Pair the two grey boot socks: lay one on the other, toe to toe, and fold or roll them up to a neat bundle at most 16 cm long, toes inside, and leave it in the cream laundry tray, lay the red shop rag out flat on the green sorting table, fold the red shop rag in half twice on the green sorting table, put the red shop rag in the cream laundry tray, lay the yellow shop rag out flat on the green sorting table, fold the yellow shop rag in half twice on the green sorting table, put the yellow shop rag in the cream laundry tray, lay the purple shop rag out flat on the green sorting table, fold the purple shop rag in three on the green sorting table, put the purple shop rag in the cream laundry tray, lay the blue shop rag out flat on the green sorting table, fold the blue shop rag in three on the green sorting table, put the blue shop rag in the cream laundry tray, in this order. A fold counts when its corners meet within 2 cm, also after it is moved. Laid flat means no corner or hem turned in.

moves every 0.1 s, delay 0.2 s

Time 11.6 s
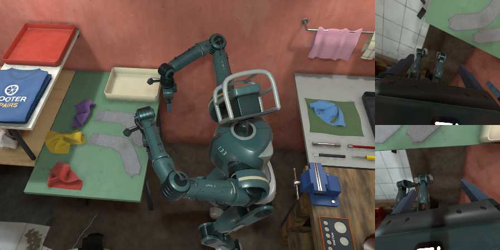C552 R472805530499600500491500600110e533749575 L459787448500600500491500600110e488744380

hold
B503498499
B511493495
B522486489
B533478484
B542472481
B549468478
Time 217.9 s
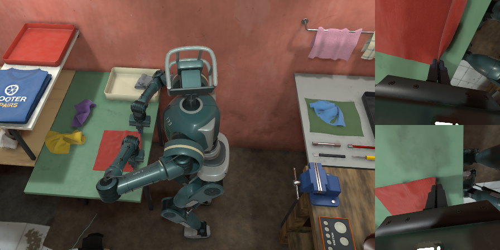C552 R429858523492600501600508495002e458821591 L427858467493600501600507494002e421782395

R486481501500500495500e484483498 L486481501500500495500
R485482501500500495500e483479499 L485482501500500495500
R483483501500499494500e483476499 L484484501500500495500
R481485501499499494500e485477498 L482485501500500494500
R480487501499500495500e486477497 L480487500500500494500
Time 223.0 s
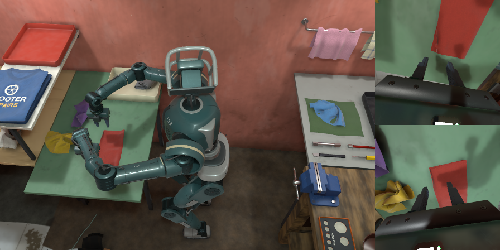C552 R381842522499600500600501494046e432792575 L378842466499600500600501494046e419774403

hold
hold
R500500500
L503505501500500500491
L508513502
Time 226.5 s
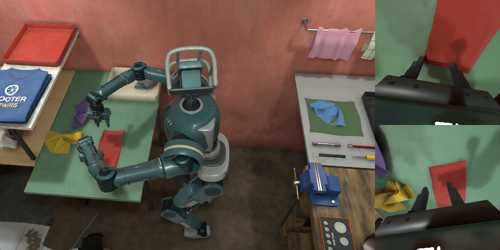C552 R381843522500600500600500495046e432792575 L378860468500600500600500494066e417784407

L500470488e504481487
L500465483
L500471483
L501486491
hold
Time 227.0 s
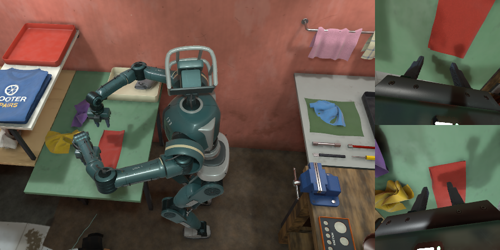C552 R381842522500600500600500495046e432792575 L378844462500600500600500494066e419775402

hold
hold
R502500501500493500500 L502498484
R505500502500486500500 L505495468500499500500
R506501502499483501500 L506493461500498500500
R506501502499483501500 L506493462500498500500e516495470
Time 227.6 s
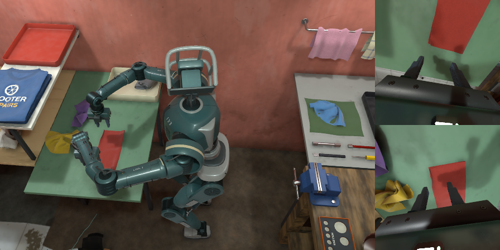C552 R381843522500600500600500498046e433792575 L378842458500600500600500494066e421774397

R505502503499483500500 L506494464500498500500e517494472
R505503503500483500497 L506494465
R504504502500483501500 L505494467500499500500
R504504502499483501500 L505495469500498500500
R504504502499483500500 L505495470
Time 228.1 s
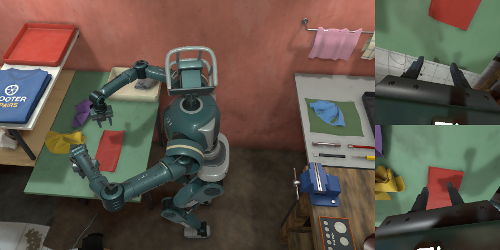C552 R384843523499600499596502529045e435793579 L382839439500600500600500497066e430772381

R505504502499484500500 L505495472499498500500
R504505501500484500500 L505495473
R503506502500483501500 L504496474500498499500
R503506502499483501500 L504496476
R504506502499483500500 L504497478500498500500e513496489
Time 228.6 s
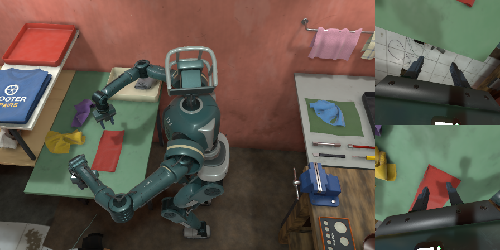C552 R386846524498600497582503557043e436794581 L385836423499600500600501500066e439772371

R503507501500484500500 L504497480e512498490
R503507501500484501497 L503497481500498500500e511500491
R502508501499483501500 L502497482
R502508501499483500500 L502497484500498500500
R502508501499483500500e501499502 L502497487500498500500
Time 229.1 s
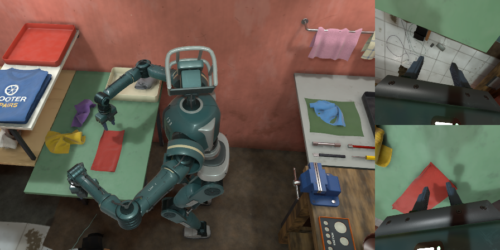C552 R388849525498600496561505579040e438795583 L387834411500600500600500504066e446772365

R502508501500483501500 L502498488500498500500
R501508501500484501500 L502498490
R501508500499484500500 L502499491499498500500
R501509500499483500500 L501499493
R501509501500484501500 L501500496500498500500
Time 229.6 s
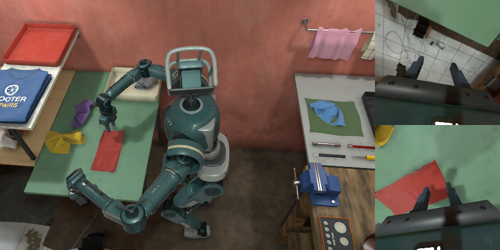C552 R389854525498600494533506594040e439796585 L388833404500600501600500507066e450773362

R500511501500487501500 L500500498
R500512500499490500500 L500500499
R500516499499494500500
R500518499500498500497
R500516500
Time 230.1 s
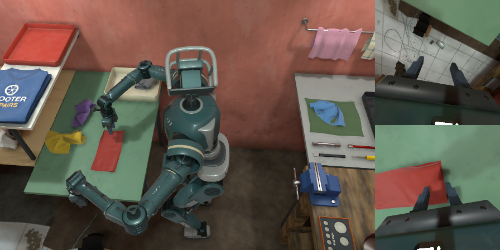C552 R389859526499600493507507599040e439798585 L388833402500600500600500509066e452773361

R500509500500500500495
R500504498
R500503497499500500496
R500503496498500500500
R500503496498500500495
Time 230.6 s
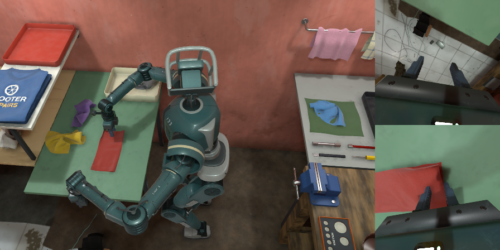C552 R389865525499600493505507600033e440801584 L388832402499600500600500509066e452773361

R501503497498500500500
R501503497498500500495
R501503497497501500500 L500500500
R501503496497501500495
R501503497497500500500
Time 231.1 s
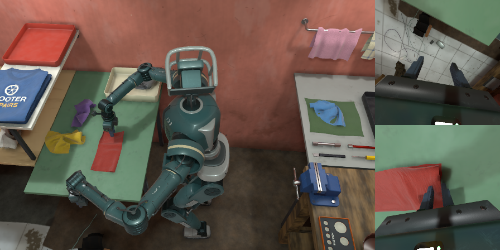C552 R389865524498600490505510599019e440801584 L388833402500600500600500509066e452773361

R500503498497500500495
R500503497
R500503497498500499497
R500503496
R500502497
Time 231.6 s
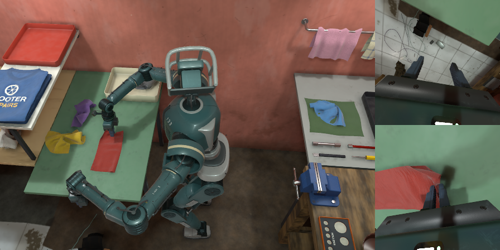C552 R389865523498599486505514599010e441802584 L389833402500600500600500509066e452773361

R500502497
hold
R500502499500500500490
hold
hold
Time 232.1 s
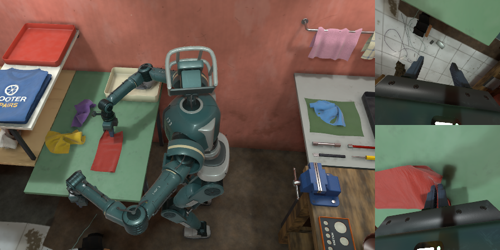C552 R388865522499599485505515599006e440803584 L389833402500600500600500509066e452773361

hold
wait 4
R501493497502501500500
R500483493504501501500
R499477491505500502500e490485492
R499477490505500501500
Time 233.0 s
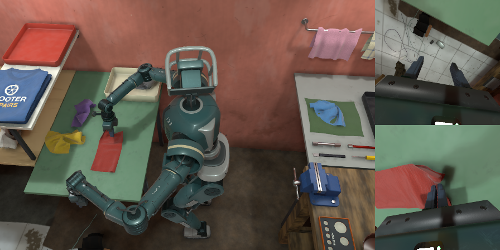C552 R389863521498599486505514599004e440802583 L388833402500600500600500509066e452773361

R499478489505501501500
R499480488505501501500
R499481486505500500500
R498481484505500500500
R498483483505501501500
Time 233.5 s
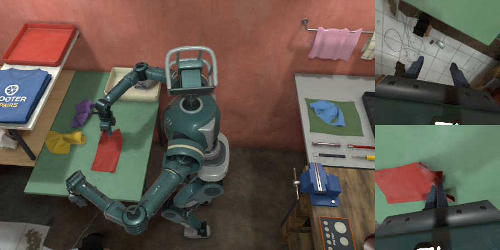C552 R388851515496600495506505600004e435795578 L388833402500600500600500509066e452773361

R498485482505501501500
R498487480505501501500
R497489479505501501500
R497493478505501501500
R497496477505500501500
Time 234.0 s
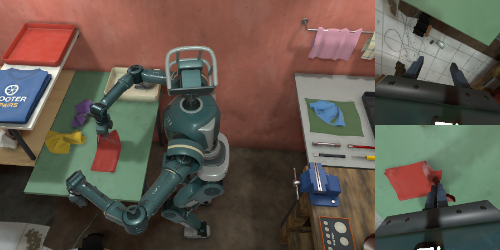C552 R387843504495600504507496600004e429791568 L388833402500600500600500509066e452773361

R498499476506500501500
R498500476506501502500e493492470
R497502476505501502500
R497505477505501501500
R498509478505501501500
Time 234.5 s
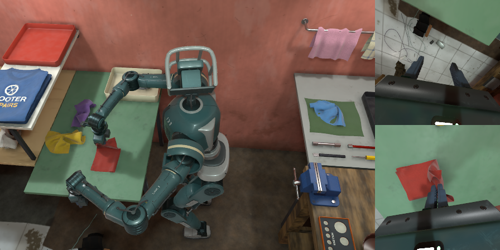C552 R386841492493599514509487599004e425788552 L388833402500600500600500509066e452773361

R498512479505501501500
R498515481505501501500
R498516483505501501500
R498517484505501501500
R498518486504500501500
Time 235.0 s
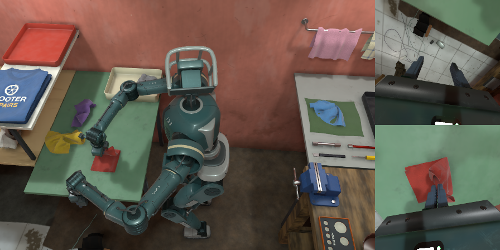C552 R385848481492597523511478597004e424789536 L388833402500600500600500509066e452773361

R499512491503500501500
hold
hold
R500500501
hold
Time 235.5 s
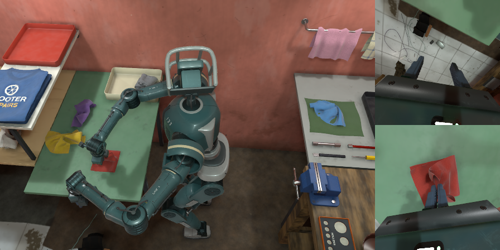C552 R384853476491595528512473595004e426792525 L388833402500600500600500509066e452773361

R500502499
R500512495502501500500
R500522491505501501500
R501520489505501501500
R500510491504501502511
R500503493
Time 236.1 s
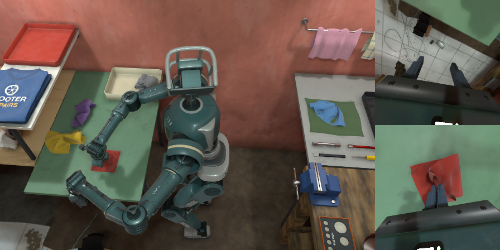C552 R384858474491594531513470594004e427794520 L388833402500600500600500509066e452773361

R499499494501500501516
R499497495
R499496495500500500513
R500496495
R500497495500499500511
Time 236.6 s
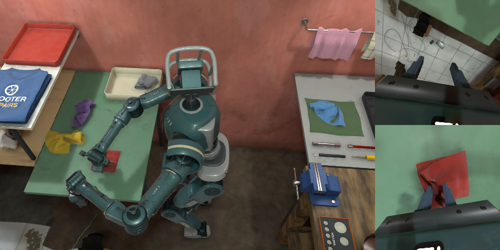C552 R384860471489593535514466593026e430795513 L388833402500600500600500509066e452773361

R499497494499499501500
R499496492497500502500
R499495485493499503500
R498494479490498504500
R499493479488498505500e495494510
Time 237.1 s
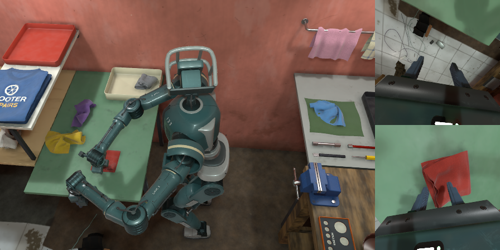C552 R384858467488594533514468594046e431795511 L388833402500600500600500509066e452773361

R499491483487497505500
R500485491489497502500
R500479497490497499500
R501473501491497498500
R501471502492497498500
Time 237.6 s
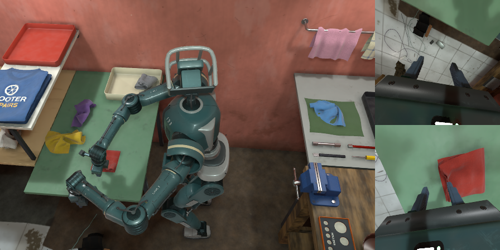C552 R384853458480597513511489599046e428792517 L388833402500600500600500509066e452773361

R500480502495498499500
hold
R500500500
hold
R501500501501499500500
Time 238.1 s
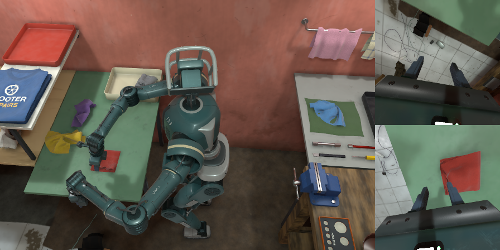C552 R384843459482598501507500600046e425789526 L388833402500600500600500509066e452773361

R505501505502493500500
R508501510502486499500
R510501513502483499500
R510501513502483499500e497497517
R510503512503483499500
R509503511503483499500
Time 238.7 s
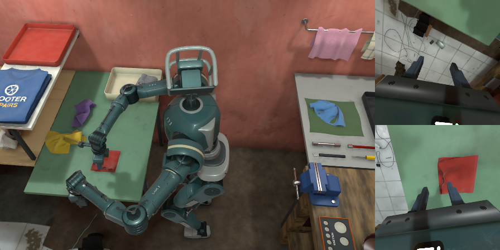C552 R387843462483598501490498600046e425789531 L388833402500600500600500509066e452773361

R509503511503483499500
R508503511503483499500
R508504510503483499500
R507504509503483499500
R507504509503483499500
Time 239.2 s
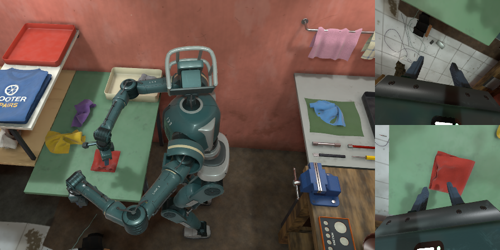C552 R391844468484599500460493591046e424788539 L388833402500600500600500509066e452773361

R507505509502483499500
R506506508502483499500
R506506507503483499500
R506506506503483499500e500496506
R505506506503483499497e500497505
